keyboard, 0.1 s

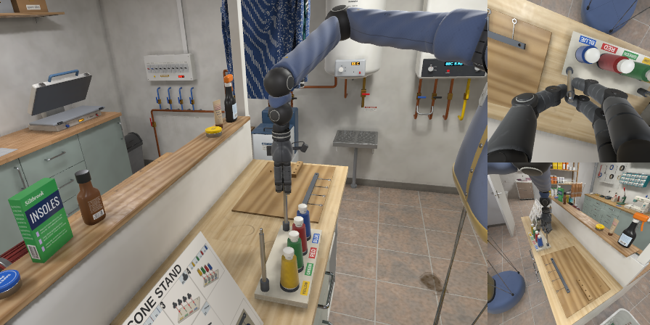R 96 545 1037, 1 100 0, -9 0 -100, 0, tips 0 -12 176, 15 14 177, -15 4 175. Base. Camera 1600, -3 39 92, 100 7 0

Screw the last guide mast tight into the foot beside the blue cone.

> d1 w2 e10
